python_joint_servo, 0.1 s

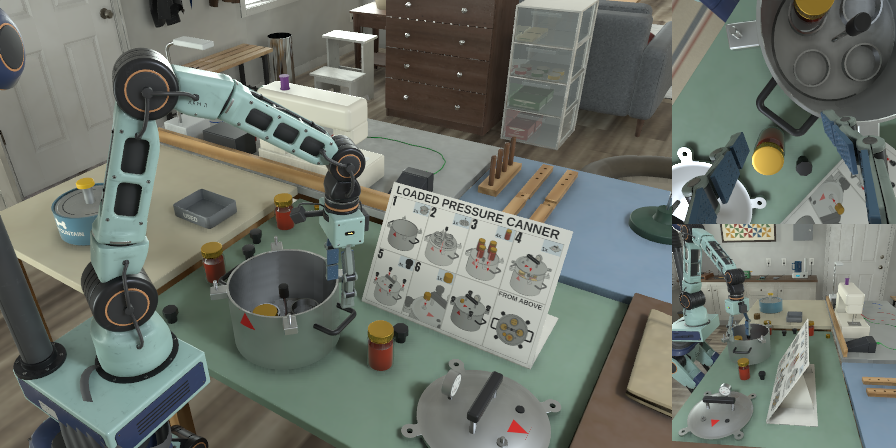R joints 24 13 -13 113 4 57 -1, 361 -228 959, -4 4 -100, 61 79 1, 84. Torso joints 298. Base. Camera -410 -775 1692, 69 49 -53, 56 -83 -4
arm.servo_j([0.415, 0.231, -0.222, 1.973, 0.071, 0.999, -0.020])
arm.gripper.move(0.084)
torso.move(0.298)
base.move(0.000, 0.000, 0.000)

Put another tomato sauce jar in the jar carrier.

arm.servo_j([0.454, 0.326, -0.258, 1.894, 0.107, 0.959, 0.042])
